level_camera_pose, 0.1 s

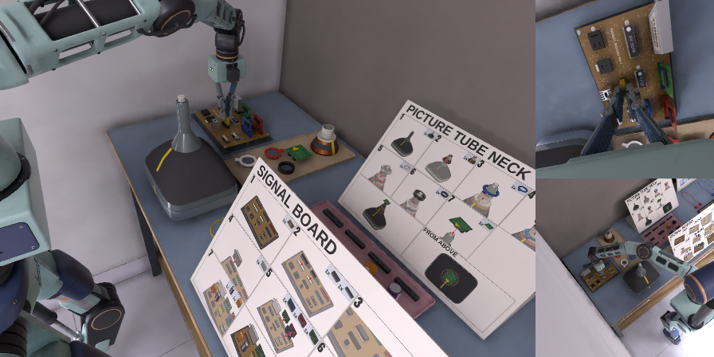R -100 557 977, -4 100 2, 85 2 52, 8. Base. Camera 624, 4 64 76, 100 -6 0
R475639494496600502585502552008 B500500500

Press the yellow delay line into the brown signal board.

R475640494496600502585502552000
